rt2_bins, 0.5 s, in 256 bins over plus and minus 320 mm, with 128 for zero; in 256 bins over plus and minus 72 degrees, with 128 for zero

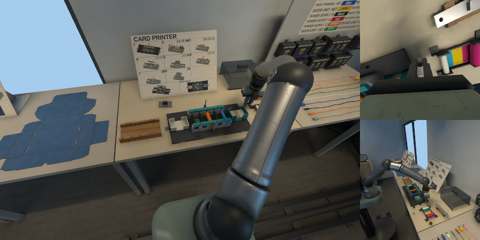R 559 -379 43, 0 0 -100, -26 -97 0, 14. Base. Head -11 50. Camera 8 134 672, 62 -13 -77, -20 -98 0

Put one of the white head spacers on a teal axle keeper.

0 131 175 148 128 128 140 255 128 128 128 128 128
